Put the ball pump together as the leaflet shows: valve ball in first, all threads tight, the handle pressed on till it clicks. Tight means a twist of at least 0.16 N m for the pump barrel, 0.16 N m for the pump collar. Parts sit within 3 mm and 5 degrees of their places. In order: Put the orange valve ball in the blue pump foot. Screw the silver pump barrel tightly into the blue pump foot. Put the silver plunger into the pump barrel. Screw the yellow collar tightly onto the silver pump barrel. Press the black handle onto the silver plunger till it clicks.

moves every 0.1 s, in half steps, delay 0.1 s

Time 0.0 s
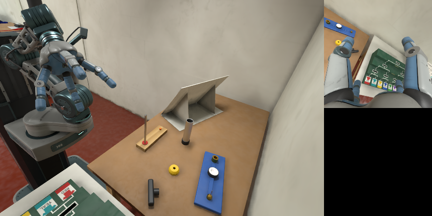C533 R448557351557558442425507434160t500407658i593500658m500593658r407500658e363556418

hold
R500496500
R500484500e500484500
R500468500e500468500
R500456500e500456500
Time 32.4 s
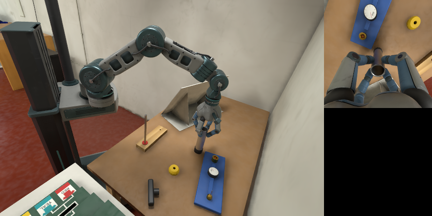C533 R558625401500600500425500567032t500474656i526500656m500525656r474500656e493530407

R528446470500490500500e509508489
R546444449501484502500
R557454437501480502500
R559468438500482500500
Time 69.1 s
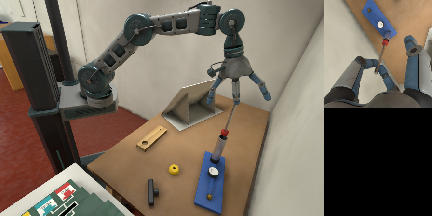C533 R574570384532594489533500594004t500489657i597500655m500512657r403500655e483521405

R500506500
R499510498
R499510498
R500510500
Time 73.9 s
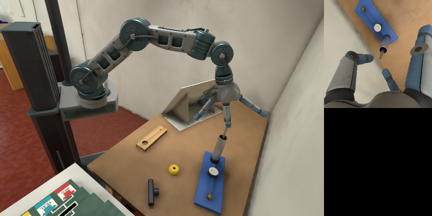C533 R572592383533594489531500595042t500470657i624500639m500530657r376500638e480525403

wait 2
R500500500
hold
Rt500497502i499500501m500503501r501500501
Rt500482506i492500507m500518505r508500507
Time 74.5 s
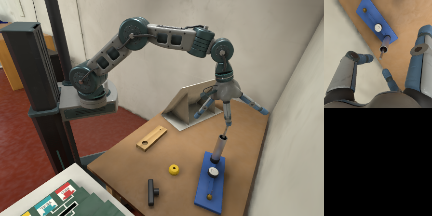C533 R572590383533594489531500595042t500470657i624500639m500531657r376500638e480524403

Rt500464505i481500513m500541505r519500513
Rt500452500i474500516m500552500r526500516
Rt500458495i478500512m500545495r522500512
Rt500474494
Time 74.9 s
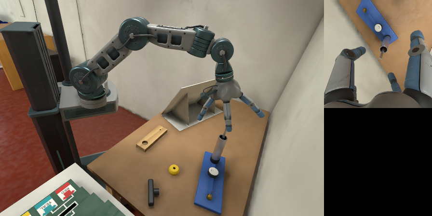C533 R572590383533594489531500595114t500433663i607500651m500567663r393500651e480524403

Rr506500503
Rt500496499
hold
R489496497499496503500t500503501i496500502m500497501r504500502
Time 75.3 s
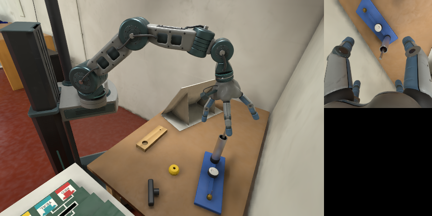C533 R572590383533594489531500595160t500407657i594500657m500593658r406500657e480524403

R470488491499494504500t500508502i490500503m500491503r510500503
R443498481498488507500t500510500i489500500m500490500r510500500
R415524471498482513500t500509499i491500499m500491499r509500499
R401550470496476514500t500508498i493500498m500493498r507500498
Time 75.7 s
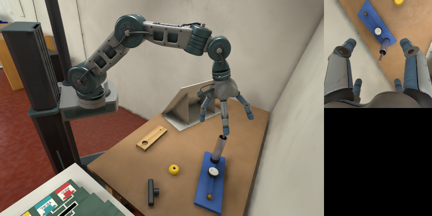C533 R566590381531594489526502596152t500414659i586500659m500586660r414500660e475522401

R399566468494470513500t500510499i491500499m500492499r508500499
R401578470492468509500t500511499i489500499m500490499r510500499e441494482
R408588471490468508500t500512500i489500500m500489500r511500500e449504485
R418598475491468511500t500513501i488500500m500489500r511500500e470512487
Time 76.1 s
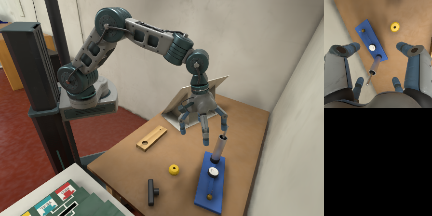C533 R545603374525596491506508600129t500427657i575500658m500575658r425500658e462519397

R427606478496468518500t500513500i488500500m500488500r512500500e498522482
R443610481502470525500t500512500i488500500m500489500r511500500e525536475
R458612482509474528500t500511500i488500500m500489500r511500500e549554465
R473598490511478528500t500505500i489500500m500488500r512500500e559556468
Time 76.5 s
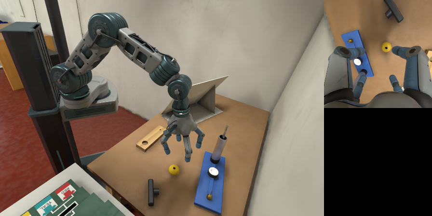C533 R529625369515599492481511598099t500444657i560500657m500561658r438500658e460523393

R487574494509486520500t500504500i495500500m500495500r505500500e547552476
R496544499504492511500i495500500m500495500r505500500e530532490
R498518501501498504500t500504499i495500499m500495499r504500499e513516496
Rt500507499i489500498m500489498r511500498e504506499
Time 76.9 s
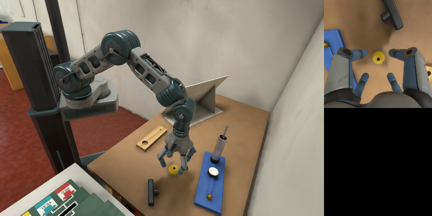C533 R525641368500600500468500595083t500450658i551500658m500552658r447500658e470533388

Rt500499500i499500500m500498500r502500500
Rt500497501
R500500500
Rt500499500m500502500
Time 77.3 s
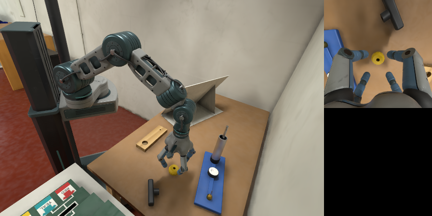C533 R525642368500600500468500595076t500452657i547500657m500547657r453500657e470534388

R500508500t500503499i496500499m500496499r504500499
R501524502t500506499i491500499m500491499r509500499
R501538502t500505500i495500500m500495500r505500500
R500542500t500501500i499500500m500499500r501500500
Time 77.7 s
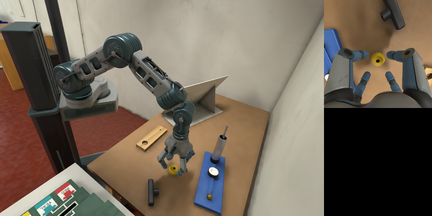C533 R525645368500600500469500595069t500455657i543500657m500543657r457500657e471535388

R500538500t500507499i490500498m500490498r510500498
R500530500t500504501i498500501m500497501r503500501
R500520500t500500501i501500501m500501501r500500501
R500508500t500507498i490500497m500490497r511500497
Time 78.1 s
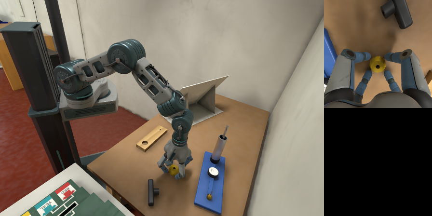C533 R525653368500600500469500595059t500460657i538500657m500538657r462500657e474539387

Rt500501500i501500500m500501500r499500500
hold
hold
Rt500504500i497500501m500497501r503500501
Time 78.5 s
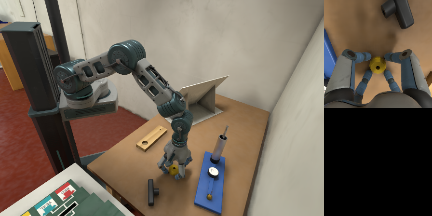C533 R525653368500600500469500595058t500461657i538500657m500538657r462500657e474540387

Rt500505500i497500500m500496500r504500500
Rt500505500i496500500m500496500r505500500
Rt500504500i496500500m500495500r505500500
Rt500505500i496500500r505500500
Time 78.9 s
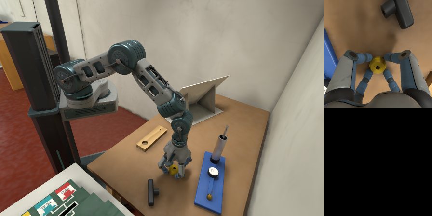C533 R525653368500600500469500595049t500466657i535500657m500535657r466500657e474540387

Rt500505500i496500500m500496500r505500500
Rt500502500i496500500m500499500r505500500
Rt500499500i496500500m500501500r499500500
Rt500503499i497500499m500495498r504500498
Rt500507497i493500497m500490496r509500496
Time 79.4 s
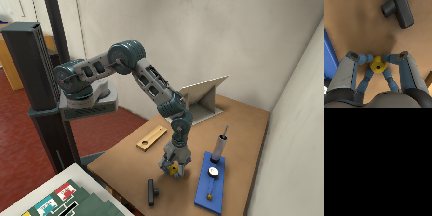C533 R525653368500600500469500595045t500469658i531500658m500533658r468500658e474540387

Ri492500497m500490497r511500497
Rr510500497
hold
R501488502499498498500
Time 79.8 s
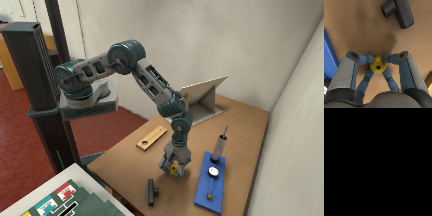C533 R525653368500600500469500595042t500470657i531500657m500531657r470500657e474540387

R503466501497496497500
R509436503493490492500
R520410508488484483500
R534396512484476478500
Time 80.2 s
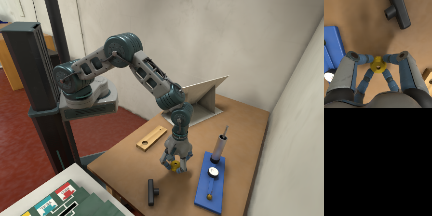C533 R527644369505600496464505593042t500470657i531500657m500531657r470500657e471535389

R547392516484470476500e452452533
R559396520485468480500
R566398520485466486500
R575404523490464495500
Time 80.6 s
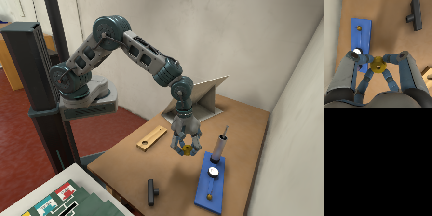C533 R537621372523597488447523582042t500471657i531500657m500531657r470500657e462524395

R582408523496464506500
R586412524501466515500
R590418525504468524500
R588434523506472525500
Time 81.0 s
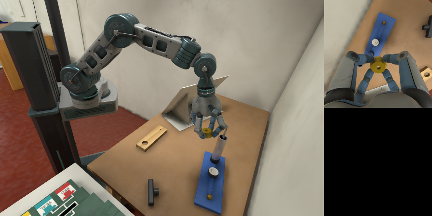C533 R555602377520598492427521565041t500470657i531500657m500531657r470500657e470522398

R579454522506478523500
R567468518504484520500
R556484517506486517500
R542510513504490513500
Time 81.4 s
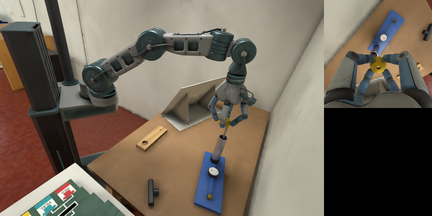C533 R570592382505600498415506552041t500470657i531500657m500531657r470500657e495531401

R525524506503494508500
R509518503501498504500
hold
hold
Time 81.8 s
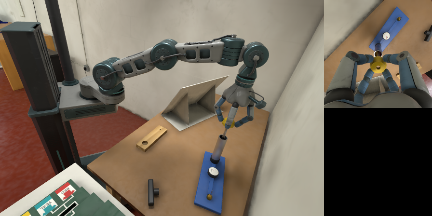C533 R575594383500600500413500549041t500470657i531500657m500531657r470500657e506540405

hold
R500500500
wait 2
R500502500
R500506500
R500510500
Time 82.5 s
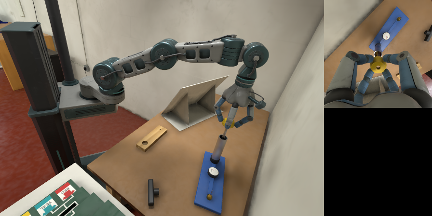C533 R575595383500600500413500549041t500470657i531500657m500531657r470500657e506540405

R500512500
R500510500
R500510500
R500510500
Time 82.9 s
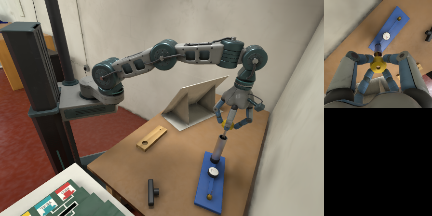C533 R575597383500600500413500549041t500470657i531500657m500531657r470500657e506540404

R501512502
R500510500
R499510498
R500510500
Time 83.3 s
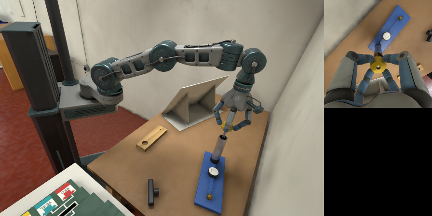C533 R575599383500600500413500549041t500470657i531500657m500531657r470500657e506541403

R501512502e501532477
R501512502e500534475
R498514494t500505499i492500497m499491497r510500496e499518484
R498512501e496500495
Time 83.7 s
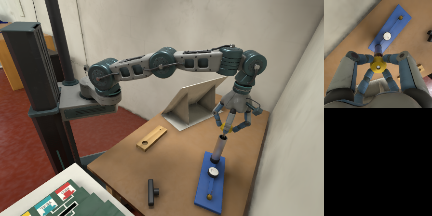C533 R575602383500600500413500549041t500470657i531500657m500531657r470500657e506547400

R499510503e500504494
R499512498e499506496
R499512498e500508494
R499510503e497508499
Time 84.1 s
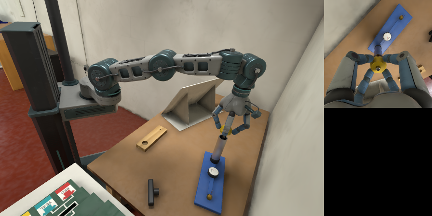C533 R575604383500600500413500549042t500470657i531500657m500531657r470500657e506548399

R500510500e499508498
R500512500
R500512500
R500510500
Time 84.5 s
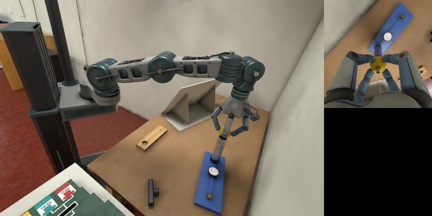C533 R575607383500600500413500549042t500470657i531500657m500531657r470500657e506550398

R500510500
R500512500
R500512500
R499510498
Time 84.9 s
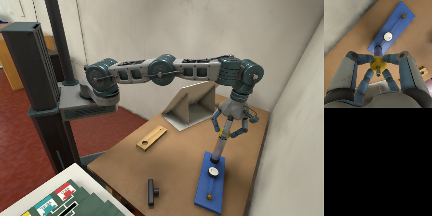C533 R575609383500600500413500549042t500470657i531500657m500531657r470500657e506553398

R500510500
R499512503
R501512502
R500510500
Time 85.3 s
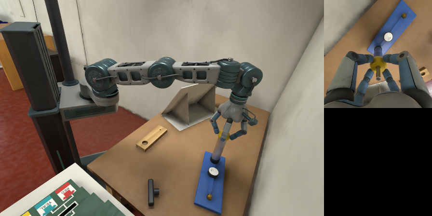C533 R575611383500600500413500549042t500470657i531500657m500531657r470500657e505555397

R499510498
R499510498
R500510500
R500510500
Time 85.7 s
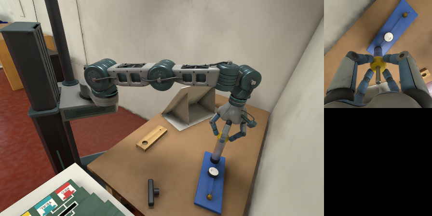C533 R575614383500600500413500549041t500470657i531500657m500531657r470500657e506557397

R500500500
hold
hold
hold
